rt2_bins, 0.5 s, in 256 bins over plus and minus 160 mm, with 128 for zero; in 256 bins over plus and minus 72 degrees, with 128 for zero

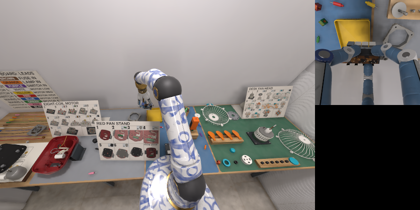R 599 71 1028, 4 -5 -100, 66 75 -1, 28, tips 0 -22 145, 16 7 143, -22 14 146. Base. Head -15 45. Camera 18 130 1612, 68 -18 -71, -26 -97 0

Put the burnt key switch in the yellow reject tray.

0 150 90 57 127 127 126 232 128 128 128 128 128 128 128 128 128 128 128 128 128 128
